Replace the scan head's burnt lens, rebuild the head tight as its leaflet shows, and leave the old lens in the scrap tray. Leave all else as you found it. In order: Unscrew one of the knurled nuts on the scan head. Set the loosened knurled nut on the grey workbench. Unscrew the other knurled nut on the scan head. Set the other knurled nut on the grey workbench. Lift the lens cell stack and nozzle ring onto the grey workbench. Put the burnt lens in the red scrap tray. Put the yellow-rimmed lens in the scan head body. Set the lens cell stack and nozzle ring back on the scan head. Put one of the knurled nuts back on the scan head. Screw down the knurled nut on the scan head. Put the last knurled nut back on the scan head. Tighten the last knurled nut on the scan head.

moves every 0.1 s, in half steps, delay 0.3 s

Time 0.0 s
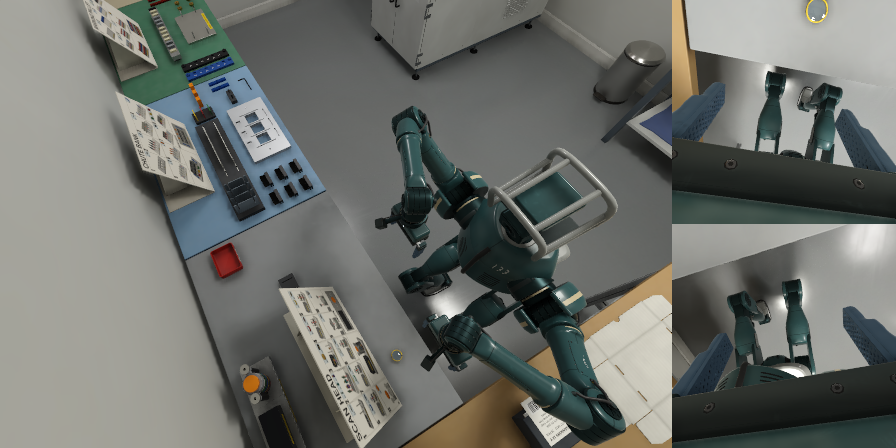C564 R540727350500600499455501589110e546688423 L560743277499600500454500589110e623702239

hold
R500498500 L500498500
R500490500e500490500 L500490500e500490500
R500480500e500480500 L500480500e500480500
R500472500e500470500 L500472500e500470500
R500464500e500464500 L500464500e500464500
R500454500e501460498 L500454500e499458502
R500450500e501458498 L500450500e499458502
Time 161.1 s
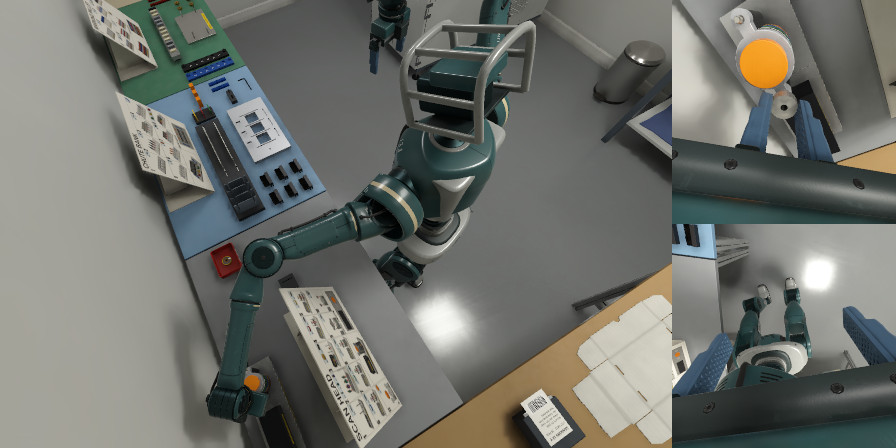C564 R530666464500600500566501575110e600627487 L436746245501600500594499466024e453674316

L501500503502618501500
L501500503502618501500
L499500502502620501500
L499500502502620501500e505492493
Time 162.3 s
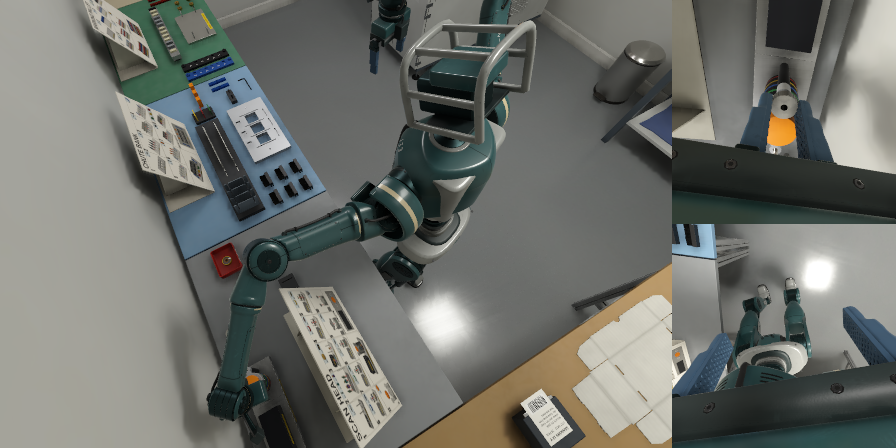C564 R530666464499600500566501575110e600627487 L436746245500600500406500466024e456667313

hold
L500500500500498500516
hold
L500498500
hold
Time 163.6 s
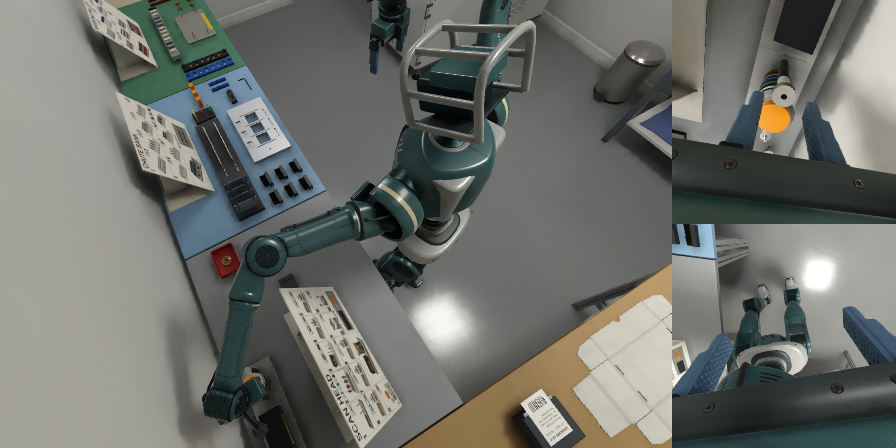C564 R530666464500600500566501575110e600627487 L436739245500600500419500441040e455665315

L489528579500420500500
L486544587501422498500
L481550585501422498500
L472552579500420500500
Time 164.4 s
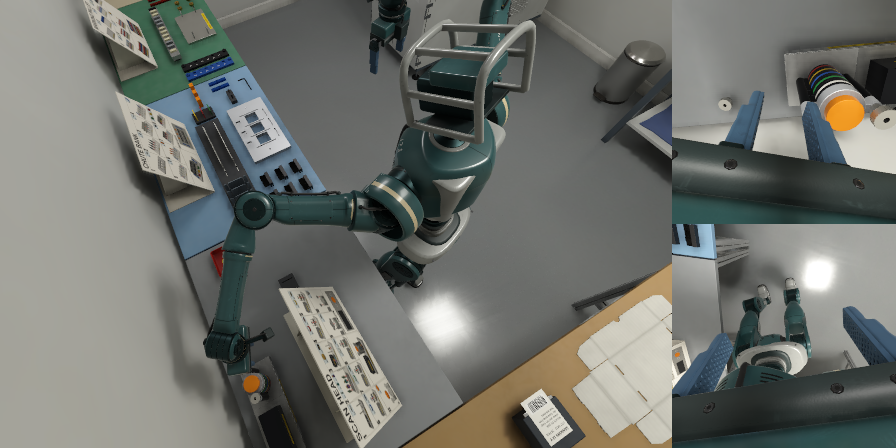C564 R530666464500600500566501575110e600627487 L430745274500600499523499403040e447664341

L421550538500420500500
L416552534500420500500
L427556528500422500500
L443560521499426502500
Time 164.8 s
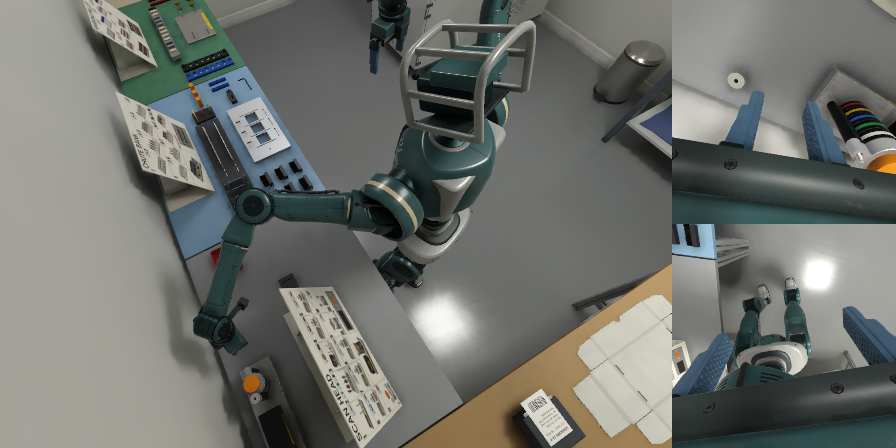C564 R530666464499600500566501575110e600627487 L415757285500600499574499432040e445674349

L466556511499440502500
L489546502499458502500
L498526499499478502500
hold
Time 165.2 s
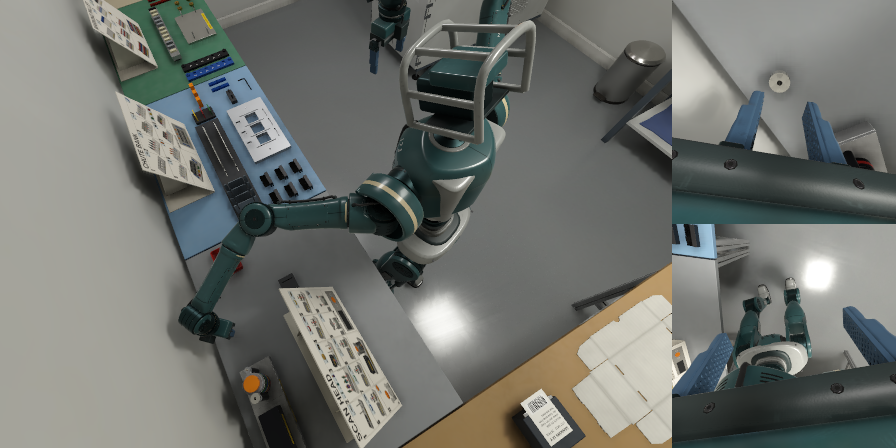C564 R530666464499600500566501575110e600627487 L401769291501600499598499482040e444687347

hold
hold
L502516501
L502534501
L502536501
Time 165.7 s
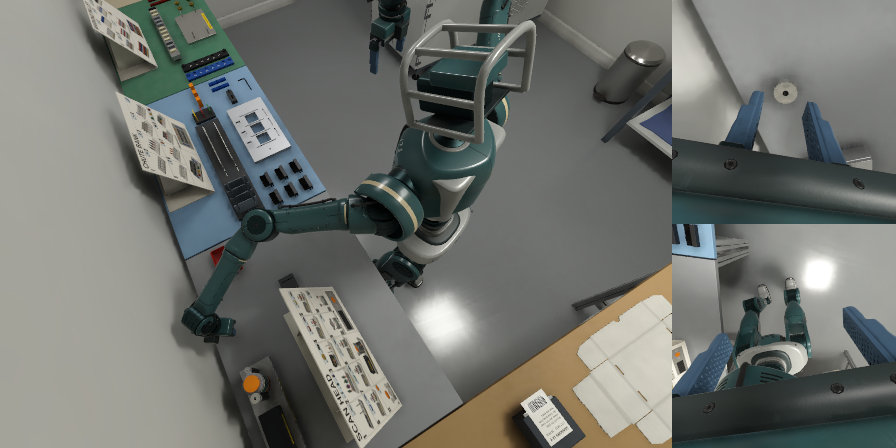C564 R530666464499600500566501575110e600627487 L400774291500600499600500496040e444692345

L500528500
L500516500
hold
hold
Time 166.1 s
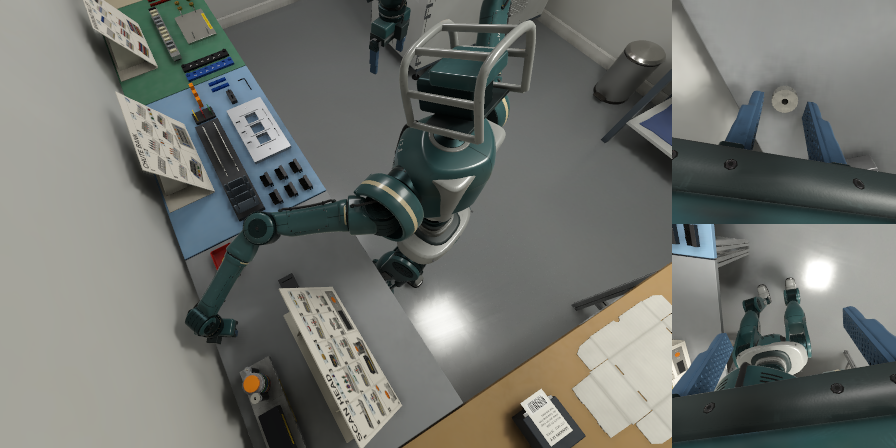C564 R530666464500600500566501575110e600627487 L401779291500600499600500496040e445695345

L500500500502500501479
hold
hold
hold
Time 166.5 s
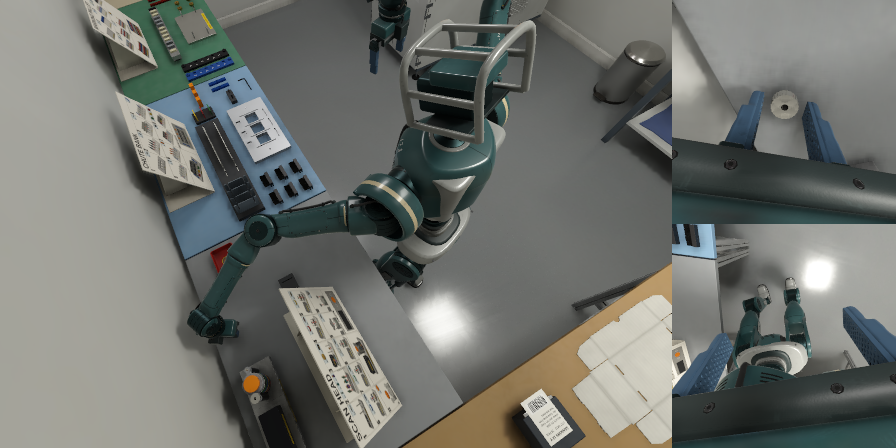C564 R530666464500600500566501575110e600627487 L401782291500600499600500496040e445696344

hold
hold
L500478500500488500500
L501454498500470500500
L507436492500438500500
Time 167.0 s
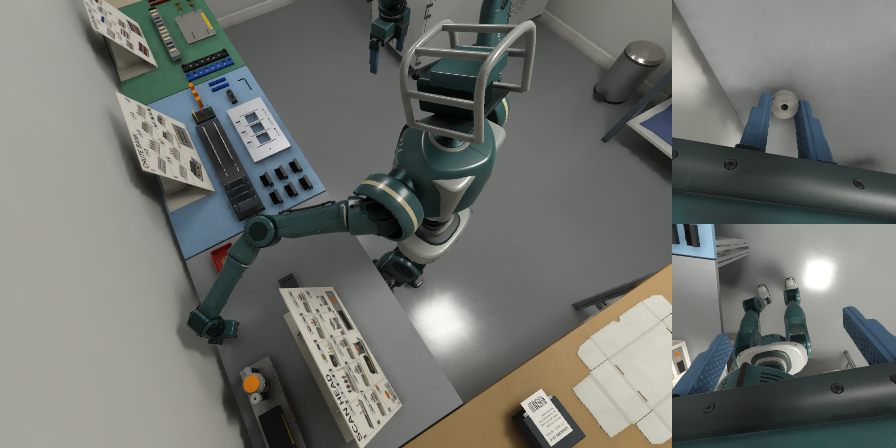C564 R530666464500600500566501575110e600627487 L401782291500600500600500496024e445696344

L517430483500410500500
L529432470500396500500
L537438459501392498500
L545440451501390498500
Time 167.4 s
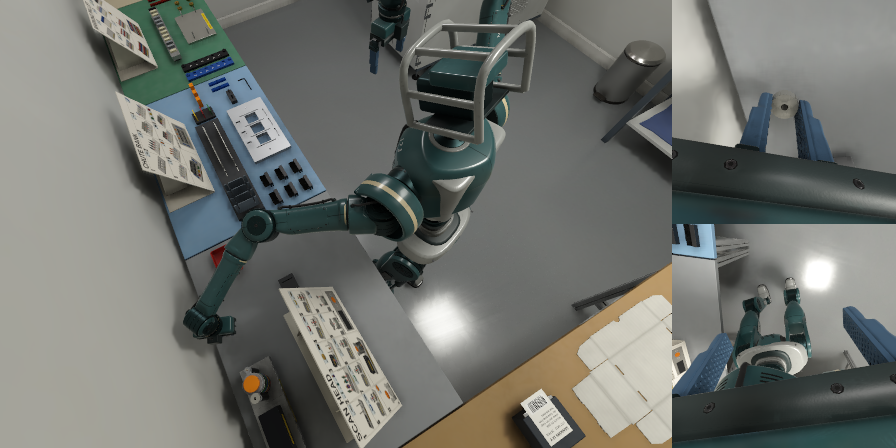C564 R530666464500600500566501575110e600627487 L401773290500600500598500521024e444691346

L545442449500392500500
L545442451500392500500
L545442451500392500500
L545442451500392500500
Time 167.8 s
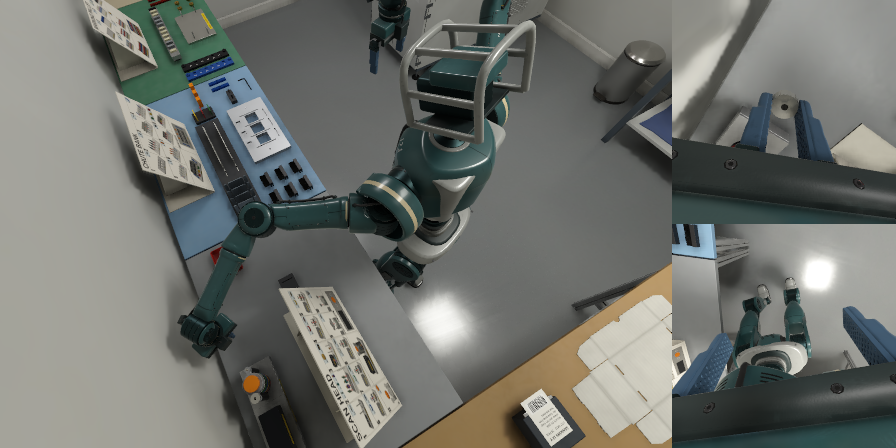C564 R530666464500600500566501575110e600627487 L409759282500600500553500585024e444683345

L545442451500392500500
L544446453501394498500
L538454457500400500500
L524482471500420500500
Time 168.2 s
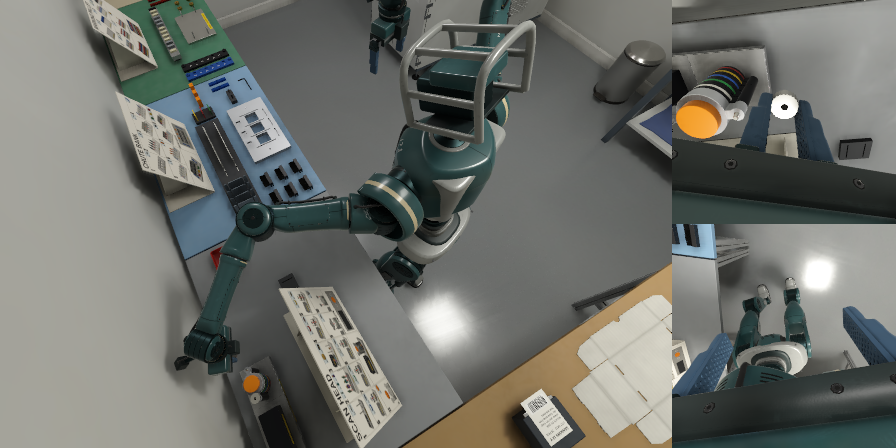C564 R530666464500600500566501575110e600627487 L419746271499600499474500597024e445679341

L511510487500444500500
L501514496500472500500
L500506500500492500500
hold
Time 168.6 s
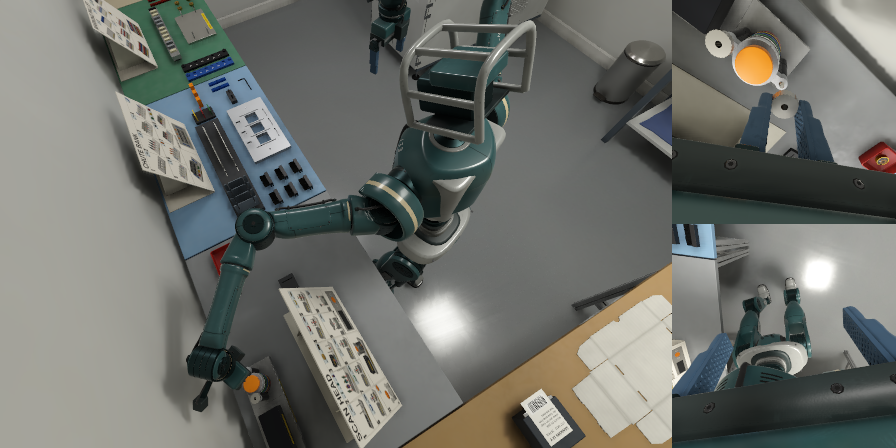C564 R530666464499600500566501575110e600627487 L427737262500600500416500555024e446676335

hold
L501514503
L502526507
L502526505
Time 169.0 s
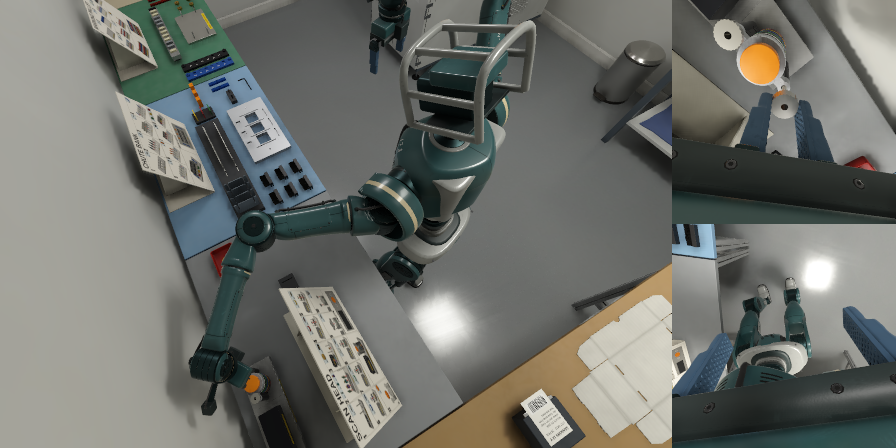C564 R530666464499600500566501575110e600627487 L427739262500600500410500544024e446677334

L500522504
L502518501
L500516500500508500500
L500508500500548500500
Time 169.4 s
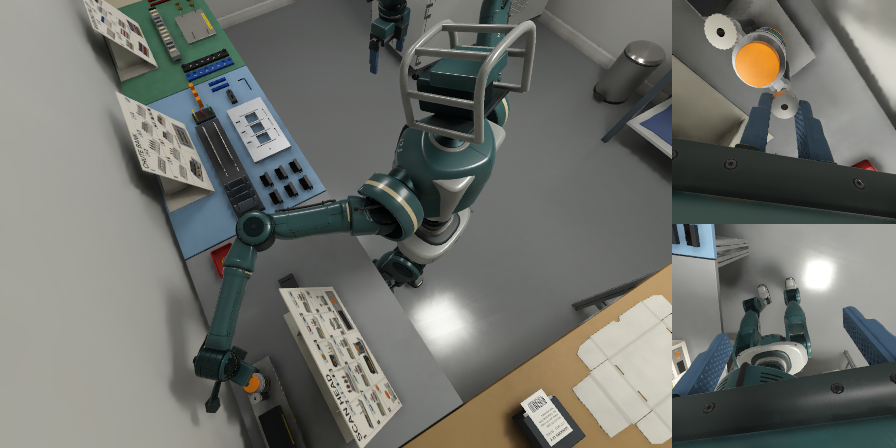C564 R530666464500600500566501575110e600627487 L427744263500600500410500544024e446679335

L503504499500592500500
L501504498500614500500
L500504500500618500500
L500504500500618500500
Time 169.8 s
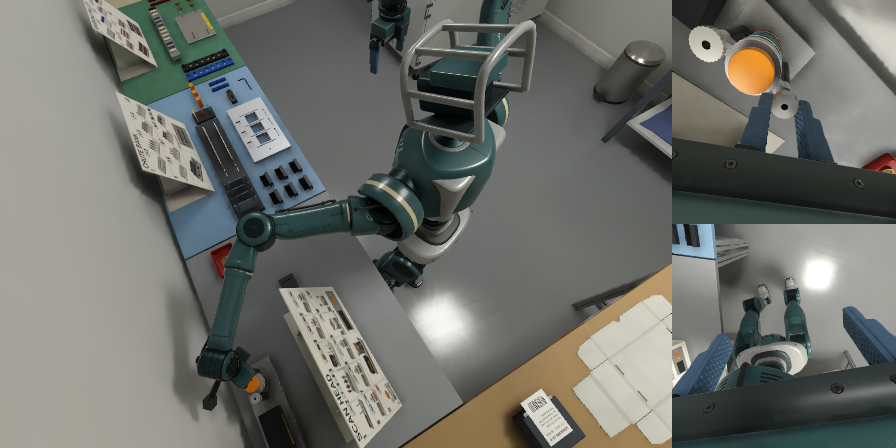C564 R530666464499600500566501575110e600627487 L427746263500600500424500565024e446680335

L500504500501618498500
L500502500501620498500
L499502502500620500500e500496496
L499502502502618501500
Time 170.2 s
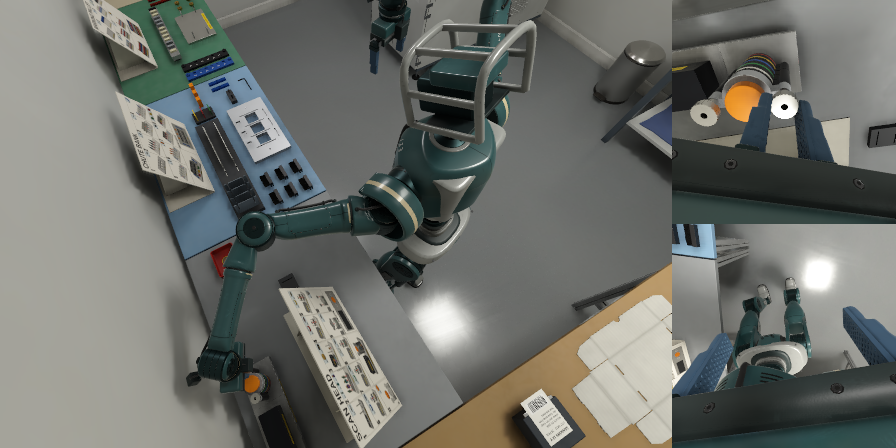C564 R530666464499600500566501575110e600627487 L428746262500600500502500600024e446678334

L499502504502618501500
L500502504500618500500
L500502504501620498500
L500502504503620499500
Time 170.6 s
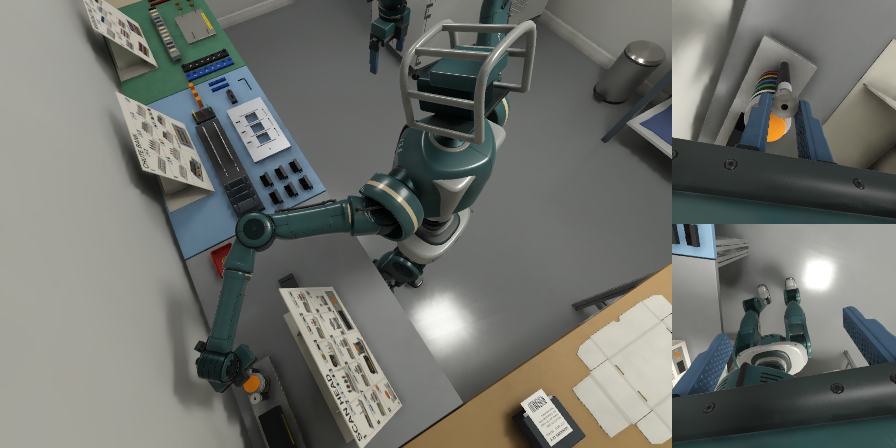C564 R530666464500600500566501575110e600627487 L427746262500600500579500561024e446676333

L502502505503618499500
L502502505503618499500
L502502505503620499500
L504502506503620499500
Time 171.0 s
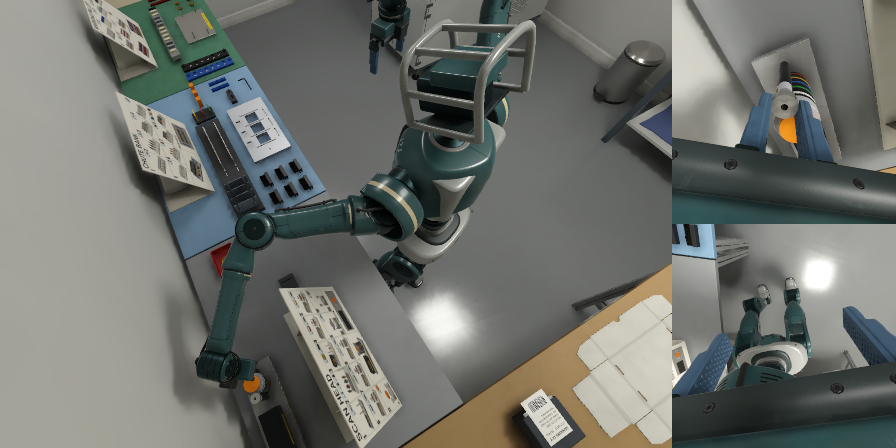C564 R530666464500600500566501575110e600627487 L427746262500600499597500477024e447673333

L504502506501618498500
L504504506501618498500
L504502506503618499500
L505502504503618499500
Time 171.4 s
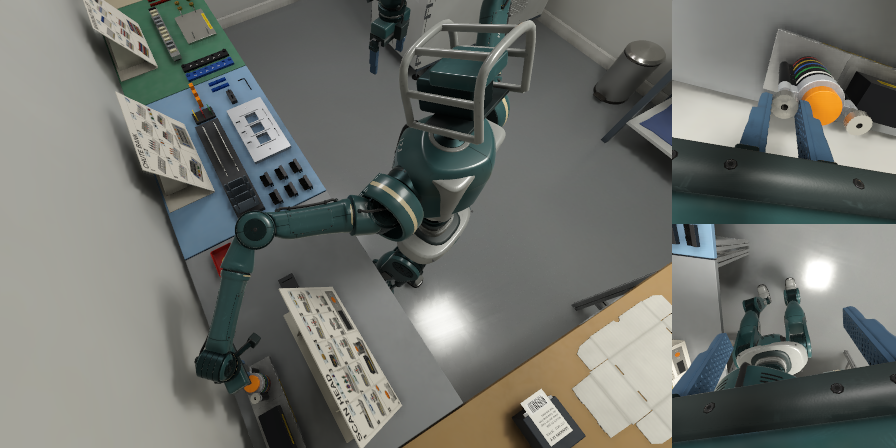C564 R529666464500600500566501575110e600627487 L427746262500600499543499409024e448670331

L505502504503618499500
L505504504503618499500
L505504504503620499500
L505504504503618499500e509484488
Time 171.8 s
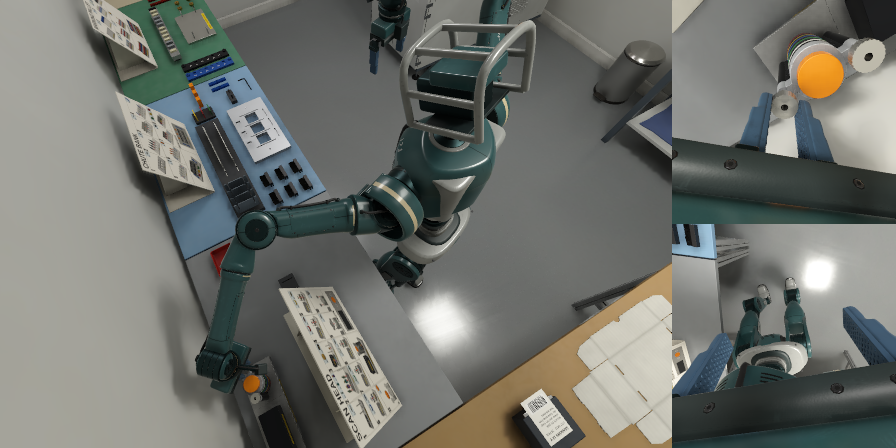C564 R530666464500600500566501575110e600627487 L427746262499600499457499410024e449665330

L505502504501610498500
L503498503501570498500
L503494503
hold
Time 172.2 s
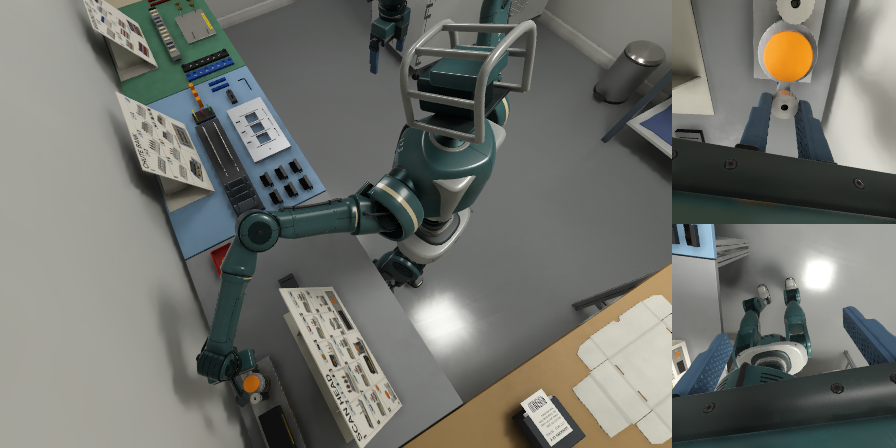C564 R530666464500600500566501575110e600627487 L427746263499600499403499477024e451661328

hold
hold
L502498501500500500500
hold
hold
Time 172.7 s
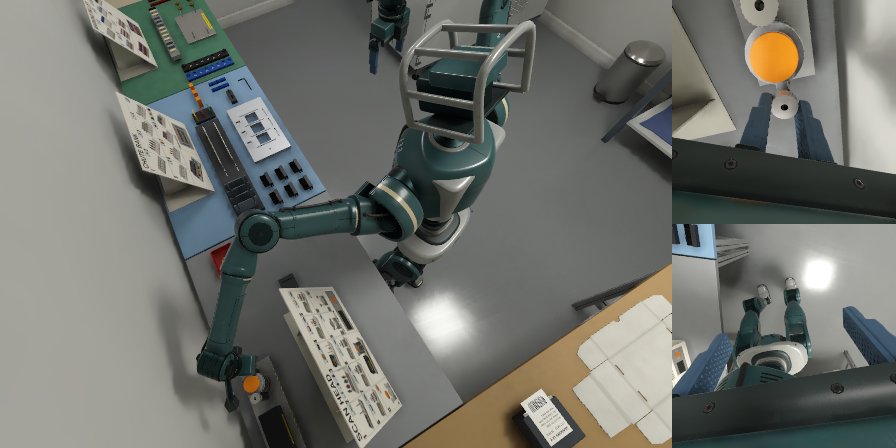C564 R529666464500600500566501575110e600627487 L427746263499600499400499497024e452659327

hold
L500500500500500500500
hold
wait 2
L502498501501450498510
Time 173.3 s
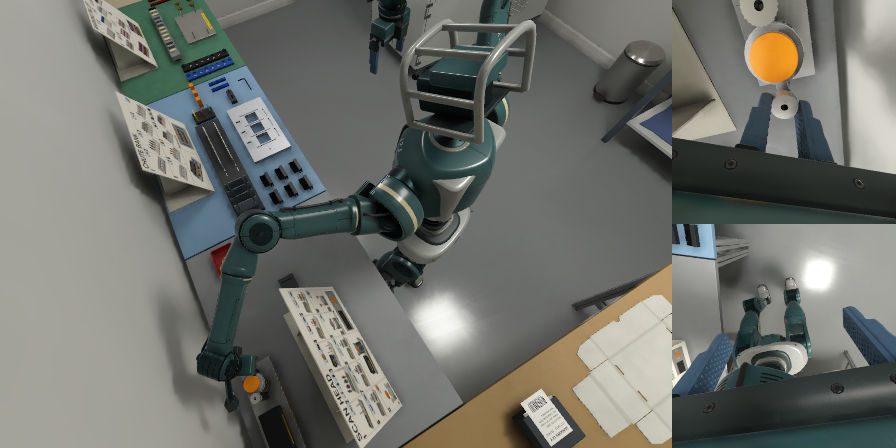C564 R530666464500600500566501575110e600627487 L427746263499600499400499498024e452659327

L504496501501400498500
L502496501500382500500
L500498500500382500500
L500500500500380500500
L500502500500380500500
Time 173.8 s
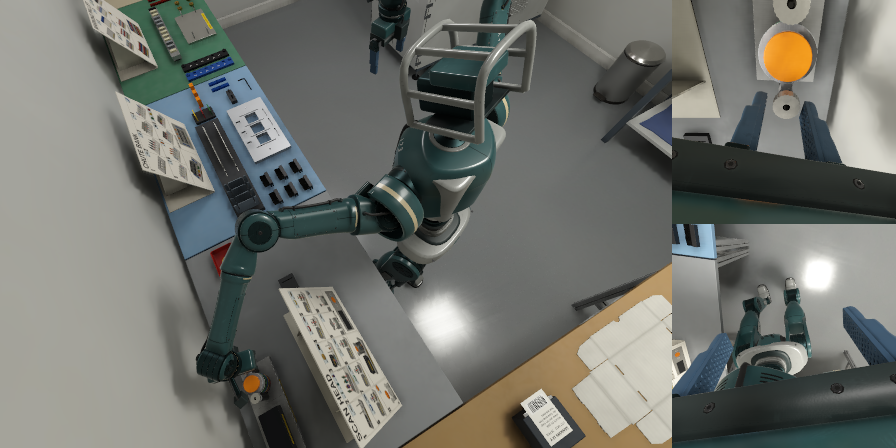C564 R530666464500600500566501575110e600627487 L427746263500600499408500462034e451661328

L500500500500382500500
L498500499500382500500
L498500499500382500500
L501500498498382499500
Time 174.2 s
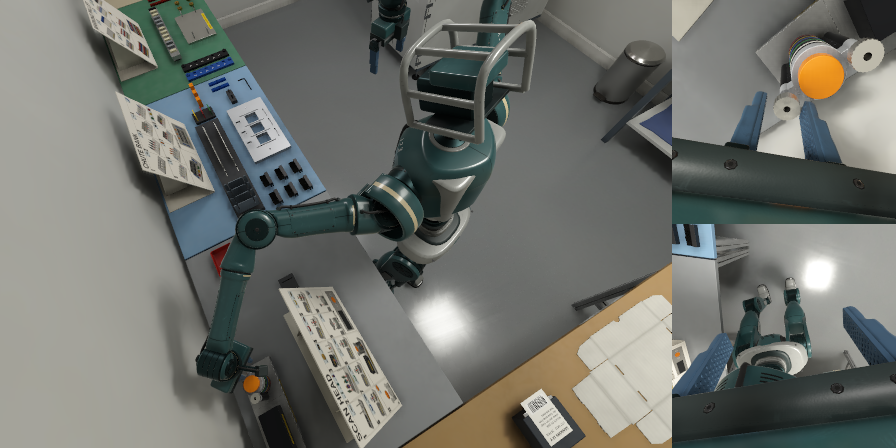C564 R530666464499600500566501575110e600627487 L428746263500600500473500404034e449666330

L500500500498382499500
L500502500500380500500
L500502500500380500500
L501500498500382500500
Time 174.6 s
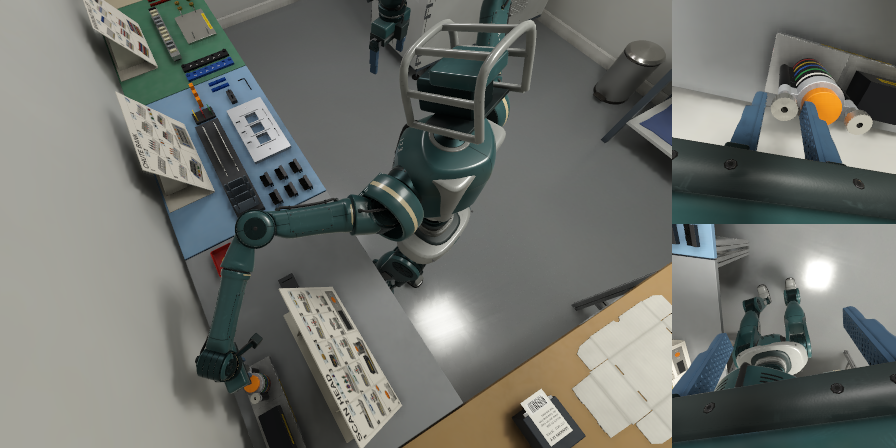C564 R530666464499600500566501575110e600627487 L427746263500600500558500418034e448670332

L500500500500382500500
L500500500500382500500
L500500500500382500500
L501500498500380500500
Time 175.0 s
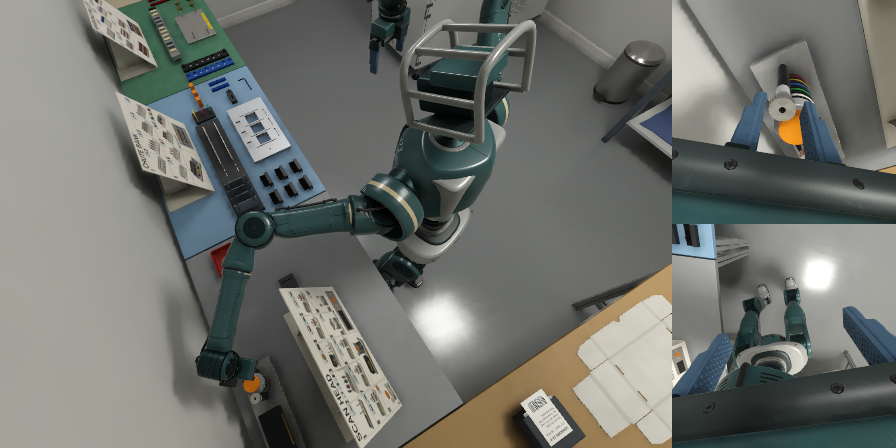C564 R530666464500600500566501575110e600627487 L427746263500600500600500494034e447673333

L501502498500380500500
L500502500500382500500
L500500500500382500500
L500500500500380500500
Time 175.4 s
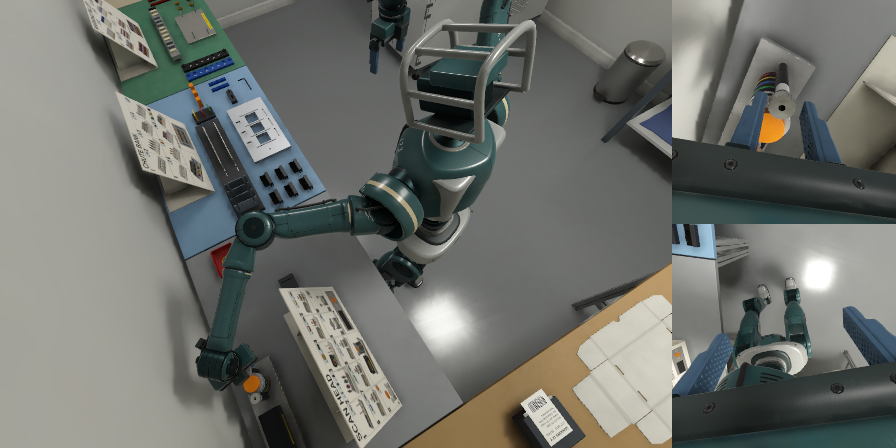C564 R530666464500600500566501575110e600627487 L427746263500600500567500574034e446676334

L500502500500380500500
L500502500500398500485
L500500500502482501500
L500500500502570501500
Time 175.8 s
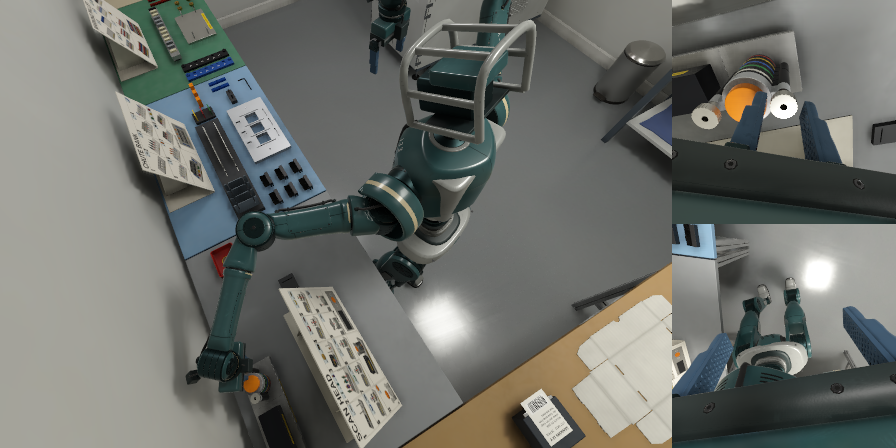C564 R530666464500600500566501575110e600627487 L427746263500600499484501599034e446678335

L500500500500610500500
L498500499500618500500
L500500500500620500500
L501500498500618500500e501498498
